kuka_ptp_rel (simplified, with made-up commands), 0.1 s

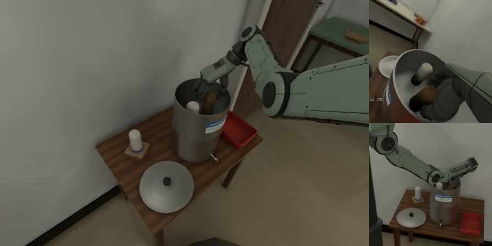R joints 15 40 51 36 -99 -100, 671 -39 911, -1 0 -100, 2 100 0, 57, tips 19 18 149, 30 94 150, 8 94 150, -13 50 71. Torso joints 744. Base. Camera 101 247 1434, 64 -21 -74, -23 -97 7

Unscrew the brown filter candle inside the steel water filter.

PTP_REL {A1 0.30, A2 -3.30, A3 5.85, A4 -0.09, A5 2.74, A6 7.96}
GRIP(56.8)
SET_index({index_x 1.0, index_y -1.5, index_z 0.0})
SET_ring({ring_x 0.0, ring_y 0.4, ring_z 1.4})
